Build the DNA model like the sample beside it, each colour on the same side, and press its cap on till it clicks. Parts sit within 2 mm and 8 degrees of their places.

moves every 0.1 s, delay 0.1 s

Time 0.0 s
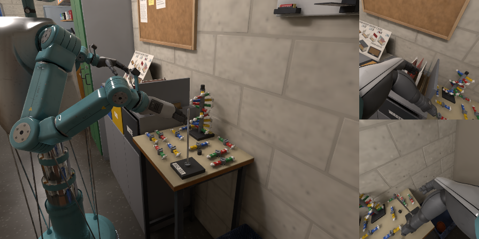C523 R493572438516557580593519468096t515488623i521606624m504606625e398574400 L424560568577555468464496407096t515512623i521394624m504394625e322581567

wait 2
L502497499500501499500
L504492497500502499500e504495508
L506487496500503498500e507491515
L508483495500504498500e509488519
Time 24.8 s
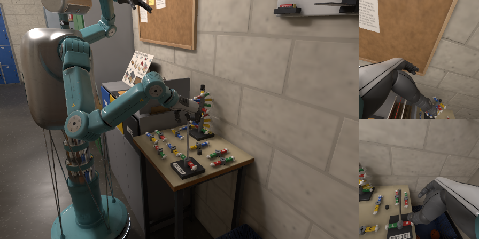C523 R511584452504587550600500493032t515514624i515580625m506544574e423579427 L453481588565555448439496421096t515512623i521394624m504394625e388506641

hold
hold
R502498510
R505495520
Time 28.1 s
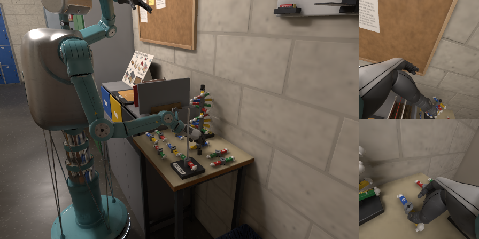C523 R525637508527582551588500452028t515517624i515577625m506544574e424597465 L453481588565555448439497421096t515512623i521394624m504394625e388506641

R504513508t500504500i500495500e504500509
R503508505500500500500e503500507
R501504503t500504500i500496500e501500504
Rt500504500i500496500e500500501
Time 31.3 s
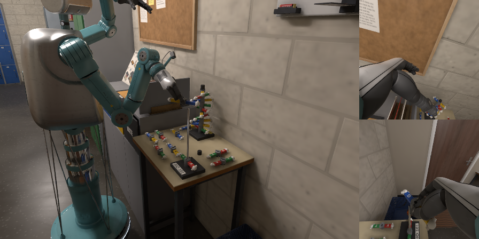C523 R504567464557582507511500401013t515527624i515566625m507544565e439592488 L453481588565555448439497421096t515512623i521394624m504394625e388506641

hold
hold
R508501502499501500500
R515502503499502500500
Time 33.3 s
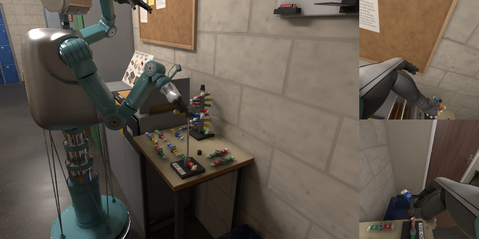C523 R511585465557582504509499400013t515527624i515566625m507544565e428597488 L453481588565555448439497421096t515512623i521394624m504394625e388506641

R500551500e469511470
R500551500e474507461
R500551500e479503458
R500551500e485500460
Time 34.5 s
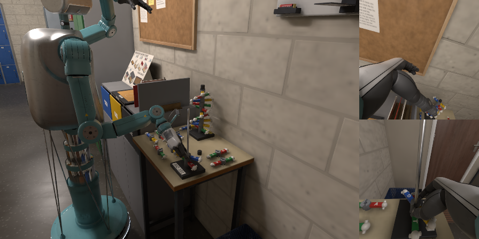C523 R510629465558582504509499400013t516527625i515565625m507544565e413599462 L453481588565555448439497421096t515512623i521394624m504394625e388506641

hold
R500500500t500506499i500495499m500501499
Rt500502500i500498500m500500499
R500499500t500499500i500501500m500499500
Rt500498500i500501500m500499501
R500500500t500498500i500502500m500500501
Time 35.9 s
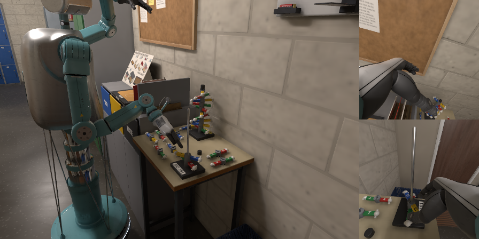C523 R501616473555582514527498404032t516514625i515579626m507543573e406598457 L453481588565555448439497421096t515512623i521394624m504394625e388506641

R492494514500481502500
R493495514500481502500
R493497515500481501500
R493498514500481501500
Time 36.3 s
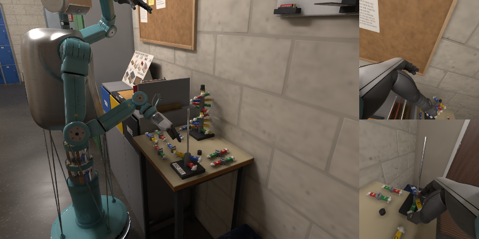C523 R497614480547584528553499415032t516514625i515579626m507543574e403595449 L453481588565555448439497421096t515512623i521394624m504394625e388506641

R493498515500481501500e499489476
R493498515499481501500
R493499516499481501500
R494500516499481501500
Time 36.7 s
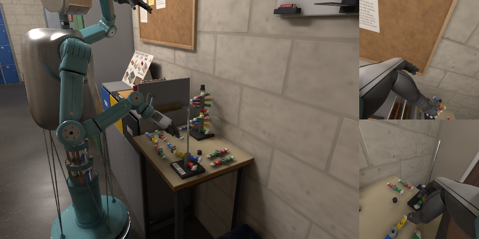C523 R494613487536585539574499433033t516514625i515579626m507543574e403591439 L453481588565555448439497421096t515512623i521394624m504394625e388506641

R494500516499481501500
R494500515499481501500
R494500515500481501500e510484479
R493501516500481501500e512484479
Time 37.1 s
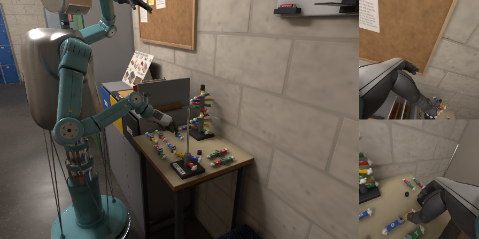C523 R491613494523586546590499457033t516514625i515579626m507543574e406585431 L453481588565555448439497421096t515512623i521394624m504394625e388506641

R493501516499481501500
R493501516499481500500
R493502517499481500500
R493502517499481501500
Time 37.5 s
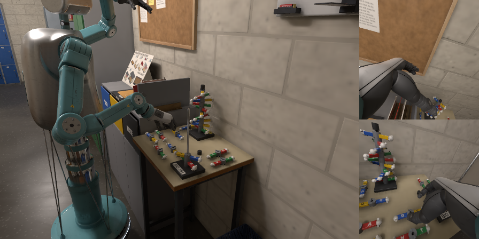C523 R487614501509587549599499483033t516514625i515579626m507543574e412579425 L453481588565555448439497421096t515512623i521394624m504394625e388506641

R494502517499481501500
R494503517499481500500
R494503516499481500500
R494503516499481500500
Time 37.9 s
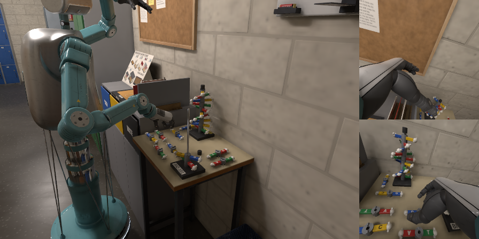C523 R484615508495588548599500512033t516514625i515579626m507543574e421573421 L453481588565555448439497421096t515512623i521394624m504394625e388506641

R494504517499481500500
R493505517499481500500
R493505517499481499500
R494505516499481499500
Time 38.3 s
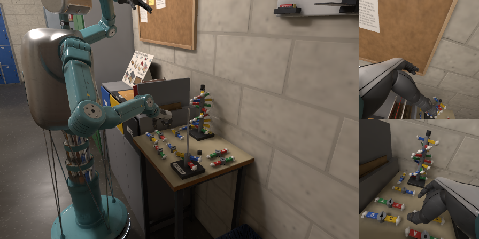C523 R480617515482589543592500539033t516514625i515579626m507543574e432568421 L453481588565555448439497421096t515512623i521394624m504394625e388506641

R494506516499481500500
R494507516499481500500
R493507516499481499500
R493507516499481499500
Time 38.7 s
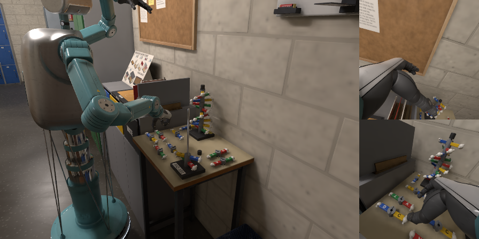C523 R477620522472589535578500563033t516514625i515579626m507543574e441566425 L453481588565555448439497421096t515512623i521394624m504394625e388506641

R493508516499481499500
R493510516499481499500
R493510515499481499500
R493511513500482499500
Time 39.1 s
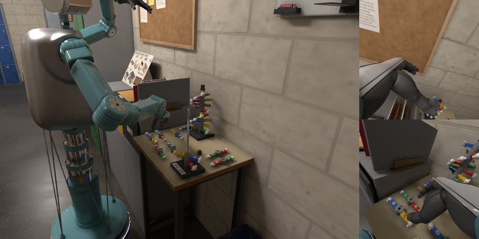C523 R474624528465590524557500582033t516514625i515579626m507543574e447569432 L453481588565555448439497421096t515512623i521394624m504394625e388506641

R493512512500485499500
R492514510499490500500
R492515508499495500500
R495510504
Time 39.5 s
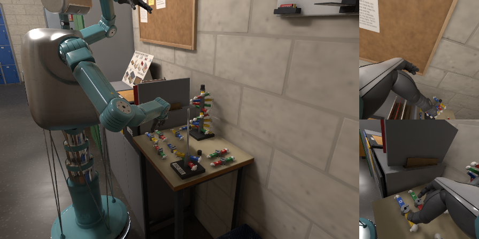C523 R470630532462591518543500590033t516514625i515579626m507543574e448573438 L453481588565555448439497421096t515512623i521394624m504394625e388506641

R498504501
hold
hold
R496511502t500503500i500497500
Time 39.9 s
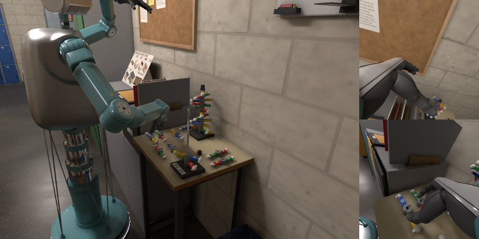C523 R470631533462591518543500590033t516514625i515579626m507543574e448574439 L453481588565555448439497421096t515512623i521394624m504394625e388506641

R491522504t500505500i500495500
R490524504i500495500
R492520504t499505500i500494500
R494514503t499505500i500494500
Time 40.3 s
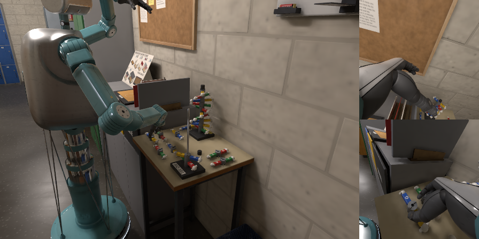C523 R466640534462591518543500590025t516518625i515574626m507543574e445578441 L453481588565555448439497421096t515512623i521394624m504394625e388506641

R496509502t500505500i500494500
R498504501t500505500i500494500
Rt500505500i500494500
Rt500505500i500494500
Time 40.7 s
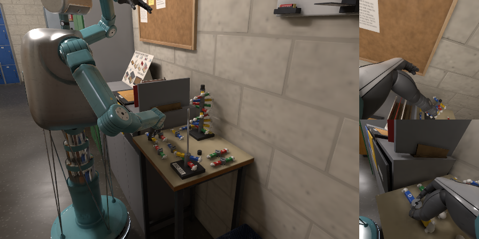C523 R465642535462591518543500590016t515524625i515567626m507543574e444579442 L453481588565555448439497421096t515512623i521394624m504394625e388506641

Rt500506500i500494500
Rt500503499i500497499
R500499499t500507498i501493498m500500498
R501489499m500500497
R502477498t500509498i501491498
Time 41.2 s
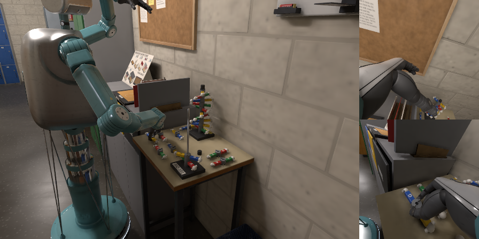C523 R465642535462591518543500590013t515526625i515564626m507544574e445578441 L453481588565555448439497421096t515512623i521394624m504394625e388506641

R504463494501503500500t501509498m500500497
R505455489501507500500m500500497
R506457486500512500500
R507465485500516501500m500500497
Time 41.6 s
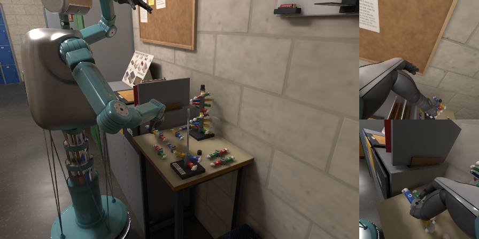C523 R467625531464591521549499587013t515526624i515564626m507544570e446570433 L453481588565555448439497421096t515512623i521394624m504394625e388506641

R508470484500518501500
R508472483500519500500m500500497
R508473483500519500500
R509474482500518500500m500500497
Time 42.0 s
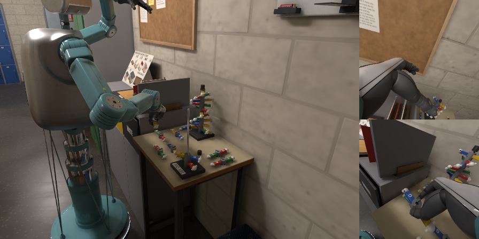C523 R471612525471591530571500571013t515526624i515564626m507544567e443562424 L453481588565555448439497421096t515512623i521394624m504394625e388506641

R511476481500518500500
R512477481500519501500
R513478480500519501500
R515479479500519500500
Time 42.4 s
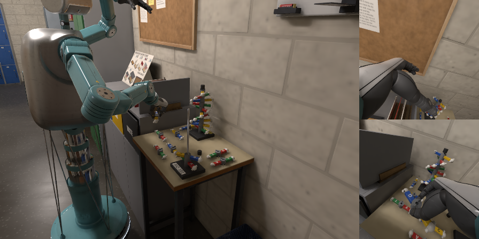C523 R476602517479591537587500549013t515526624i515564626m507544564e441553417 L453481588565555448439497421096t515512623i521394624m504394625e388506641

R517481478500518500500
R519482478500518500500
R520482477500519500500
R521481476500519500500
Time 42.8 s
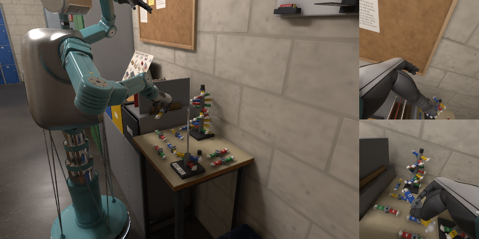C523 R484594508490591541597500524013t515526624i515564626m507544564e438546413 L453481588565555448439497421096t515512623i521394624m504394625e388506641

R520481475500518500500
R519481475500518500500
R518481475499519500500
R516481475499519500500
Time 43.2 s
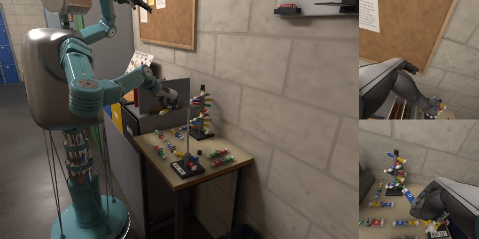C523 R493586497501590543600500496013t515526624i515564626m507544564e434549412 L453481588565555448439497421096t515512623i521394624m504394625e388506641

R515481475500519500500
R513481475500518500500
R511482474499518500500
R509482474499519500500
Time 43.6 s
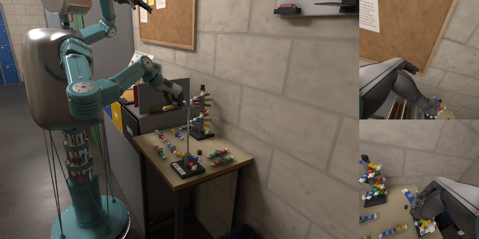C523 R499577486513591541595501469013t515526624i515564626m507544564e434551412 L453481588565555448439497421096t515512623i521394624m504394625e388506641

R508483475500519499500
R507485475500518499500e502494499
R505487475499518500500e503493498
R504488475499518501500
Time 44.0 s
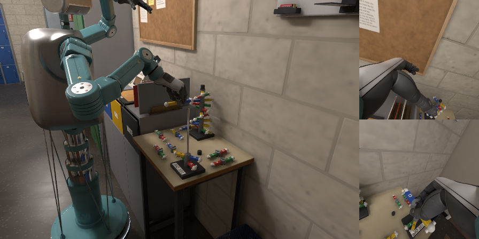C523 R503570475524590535583500444013t515526624i515564626m507544564e434549412 L453481588565555448439497421096t515512623i521394624m504394625e388506641

R505491475500517500500
R505494475500514500500
R505497477500509500500
R505500480499504500500
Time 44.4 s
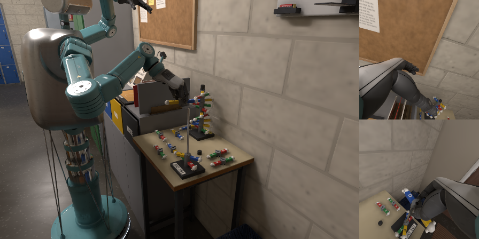C523 R505567464531591529569500427013t515526624i515564626m507544564e434551412 L453481588565555448439497421096t515512623i521394624m504394625e388506641

R503501488
R501501496
hold
hold
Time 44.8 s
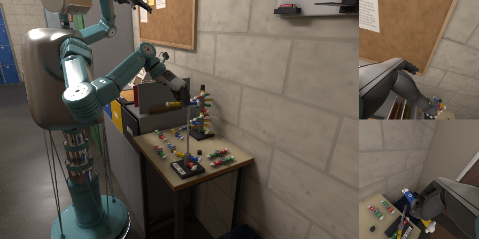C523 R506567460531591528567500426013t515526624i515564626m507544564e432552412 L453481588565555448439497421096t515512623i521394624m504394625e388506641

R507501507499500499500
R513502512
R514502512499500499500
R510503508499501500500
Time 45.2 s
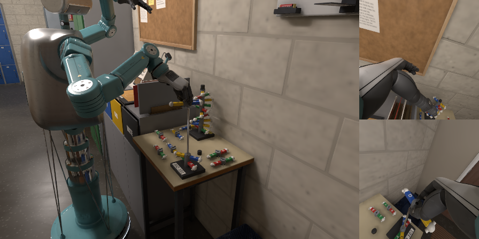C523 R511568464532591527567498426013t515526624i515564626m507544564e437547413 L453481588565555448439497421096t515512623i521394624m504394625e388506641

R504503504
R501504501
R500506500e498499499
R500508500t500508499m500501500
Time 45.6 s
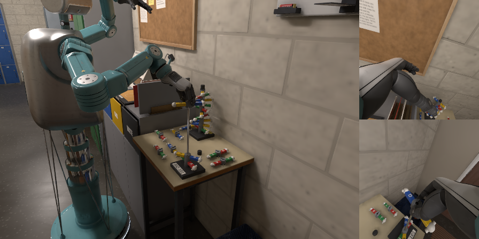C523 R512570465532591526566498425013t515526624i515564626m507544564e439545413 L453481588565555448439497421096t515512623i521394624m504394625e388506641

R500508500
R500510500
R500522500
R500536500
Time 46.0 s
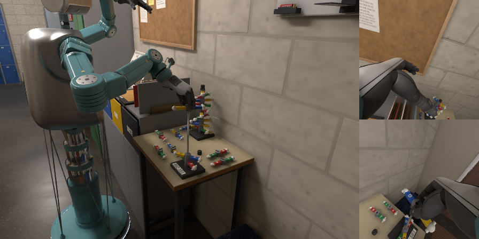C523 R512576465532591526567498425013t514526625i515564626m507545564e437546412 L453481588565555448439497421096t515512623i521394624m504394625e388506641

R500548500e493509499
R500554500e495508500
R500557500e497510502
R500556500
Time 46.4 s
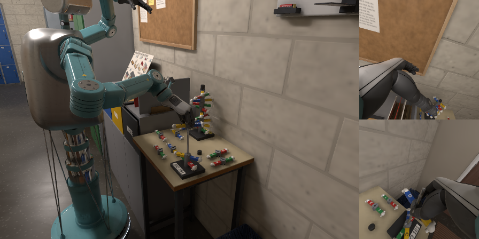C523 R512598465532591526567498425013t514526625i515564626m507545564e435550413 L453481588565555448439497421096t515512623i521394624m504394625e388506641

R500556500500500499500
R500554500
R500539500
R500522501e498511505
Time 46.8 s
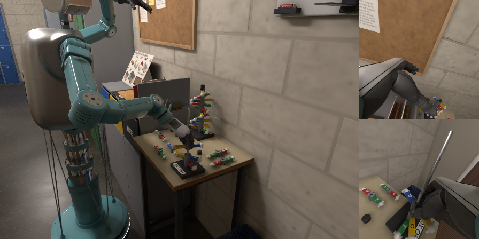C523 R512619465533591526567497425013t514526625i515564626m507545564e432562417 L453481588565555448439497421096t515512623i521394624m504394625e388506641

R499511500e500504502
R500507500
R500504500
hold
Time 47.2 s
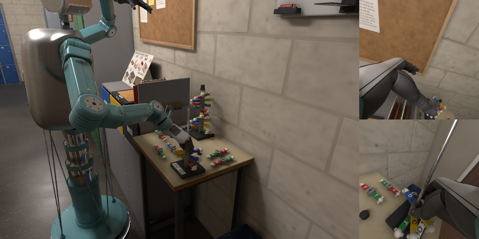C523 R512623465533591526567497425013t514526625i515564626m507545564e432563418 L453481588565555448439497421096t515512623i521394624m504394625e388506641

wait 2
R500500500t501504499i501496499
Rt499500500i500500501
R500500500t500499500i500501500
Rt500498500i500501500
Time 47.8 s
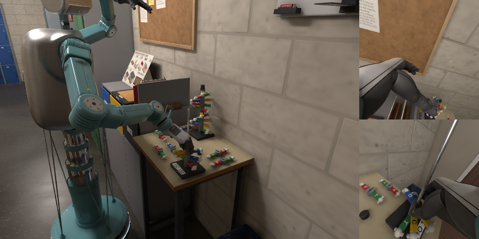C523 R512623465533591526567497425015t515526625i515566627m507545564e432563418 L453481588565555448439497421096t515512623i521394624m504394625e388506641

Rt500497500i500502499
R499498500t500497500i500503500
R495489499t500493499i500508499m500500502
R489479499t500489499i500512499m499500506
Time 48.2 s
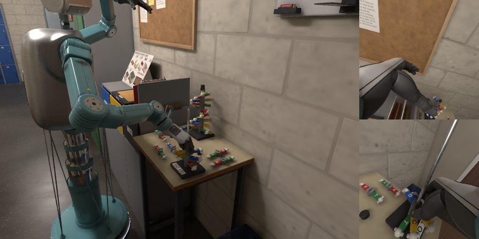C523 R511622465533591526567497425019t514522625i515568626m507545564e432562417 L453481588565555448439497421096t515512623i521394624m504394625e388506641

R477473505500497500500t501492500m499499507
R466472512501493499500i500506500m500499507
R464480518502488499500m500499504e486479486
R468490523502484499500t500501500m500500503e487486490
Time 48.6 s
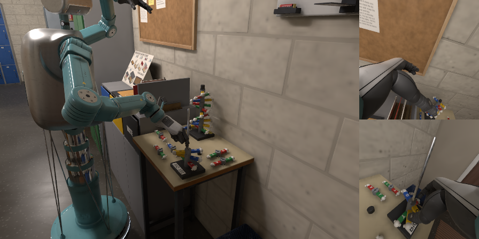C523 R500611468532590529572497430033t515513625i515579625m506543572e428553411 L453481588565555448439497421096t515512623i521394624m504394625e388506641

R474500529502482499500e491494494
R477506533503481499500e496500499
R480509536503481499500e502503501
R482509538503481499500e505507504
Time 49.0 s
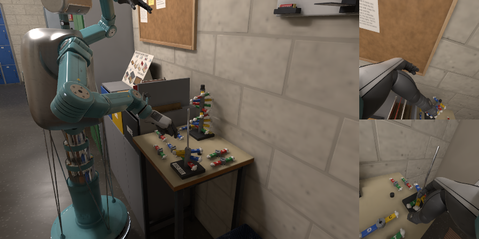C523 R489611481524589540587498451032t515514625i515579625m506544574e426552410 L453481588565555448439497421096t515512623i521394624m504394625e388506641

R484509540503481499500e506512507
R486510541503480500500
R489510541504480500500
R491510541504481500500
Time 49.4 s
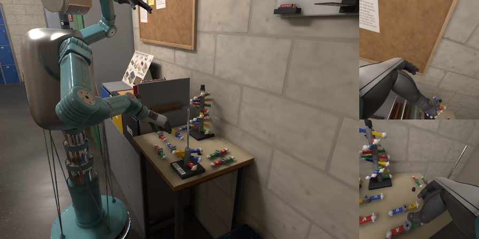C523 R482615498512587548598498478032t515514625i515579625m506544574e428559414 L453481588565555448439497421096t515512623i521394624m504394625e388506641

R494512541503481501500
R498514541503481501500
R501517541503481501500
R502519540503481501500
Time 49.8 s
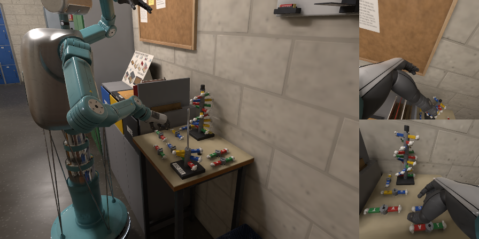C523 R479620516497584554600499506032t515514625i515579625m506544574e433568422 L453481588565555448439497421096t515512623i521394624m504394625e388506641

R504520536503483501500
R504520531503486501500
R502518524502491501500
R500515517
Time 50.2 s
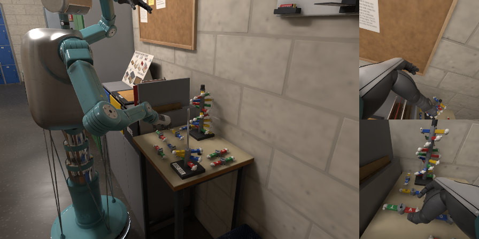C523 R479629531484582555596500529032t515514625i515579625m506544574e440574431 L453481588565555448439497421096t515512623i521394624m504394625e388506641

R500509509500499500500
R500504503
hold
hold
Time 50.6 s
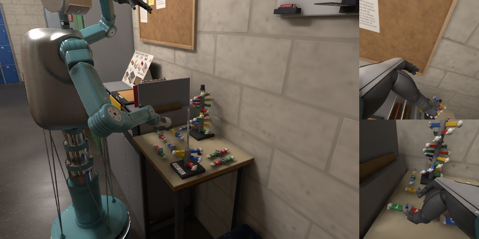C523 R479632534482582554595500531032t515514625i515579625m506544574e440576434 L453481588565555448439497421096t515512623i521394624m504394625e388506641

R498509506t500503500i500497500
R496519512t500505500i500495500e496514514
R496522514500501500500i500495500e495515516
R496518512t500505500i500495500
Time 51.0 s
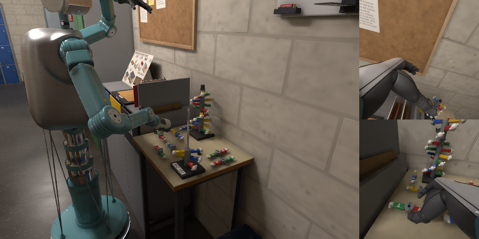C523 R478637538482582554595500531028t515517625i515576625m506544574e438581438 L453481588565555448439497421096t515512623i521394624m504394625e388506641

R497513508t500505500i500495500
R498509505i500495500
R499504503t500505500i500495500
Rt500505500i500495500
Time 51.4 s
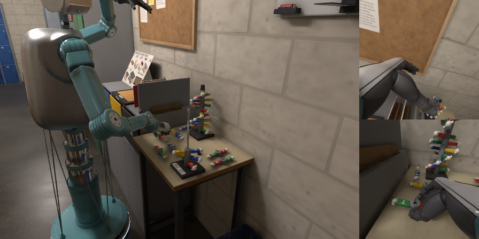C523 R477642541483582555595500530020t515522625i515571625m506544574e437584442 L453481588565555448439497421096t515512623i521394624m504394625e388506641

Rt500505500i500495500
Rt500505500i500495500
Rt500503500i500497500
R500498499t500504499i500496499m500500499
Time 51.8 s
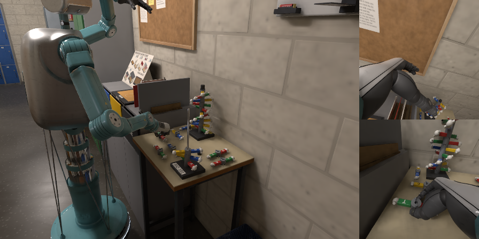C523 R477642541483582555595500530014t515527625i515566626m506544574e437584442 L453481588565555448439497421096t515512623i521394624m504394625e388506641

R500489499t500507498i501493498m500500497
R501477497
R503462492500502500500t500509498i501492498m500500497
R505452487500505500500m500500497
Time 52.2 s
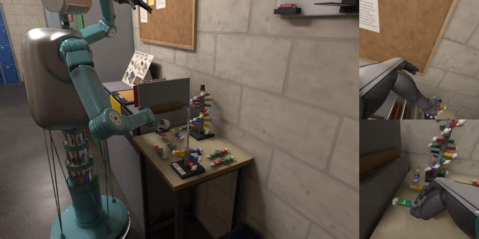C523 R478633539484582555596500529012t515527625i515565625m506544571e438580438 L453481588565555448439497421096t515512623i521394624m504394625e388506641

R506450481500511500500m500500497
R508452476500516500500t501508498m500500497e500483480
R510456472500518500500
R513459470500519500500m500500497
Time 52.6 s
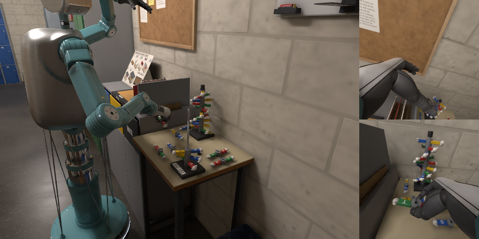C523 R481612530495582557600500508012t515527625i515565625m506544568e439573429 L453481588565555448439497421096t515512623i521394624m504394625e388506641

R516463468500519500500
R519466466500519500500
R523469464500519500500m500501498
R526471463500519500500e506475486
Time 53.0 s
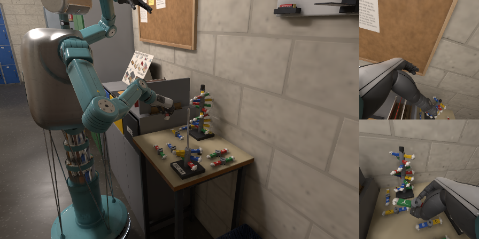C523 R490597515511582556598500481012t515527624i515565625m506544565e439565423 L453481588565555448439497421096t515512623i521394624m504394625e388506641

R527472462500519500500e507472486
R525471461500518500500
R522471460500518500500
R519471458499518500500
